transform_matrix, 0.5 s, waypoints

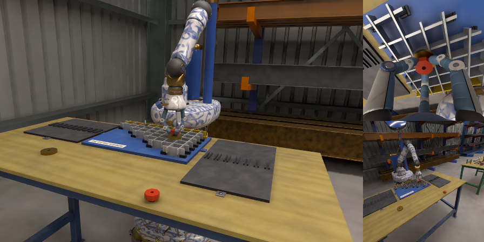R 392 150 929, 0 1 -100, -77 -64 -1, 30, tips 0 -21 145, 21 9 145, -19 16 146. Base. Camera 1303 543 1207, -90 -36 -23, -38 93 3
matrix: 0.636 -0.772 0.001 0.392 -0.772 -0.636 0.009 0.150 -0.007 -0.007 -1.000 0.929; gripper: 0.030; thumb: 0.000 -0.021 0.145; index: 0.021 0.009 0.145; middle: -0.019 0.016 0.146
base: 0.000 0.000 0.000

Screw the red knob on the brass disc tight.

matrix: 0.056 -0.998 0.001 0.391 -0.998 -0.056 0.002 0.151 -0.002 -0.001 -1.000 0.930; gripper: 0.015; thumb: 0.000 0.008 0.128; index: -0.019 -0.006 0.116; middle: 0.014 -0.012 0.118
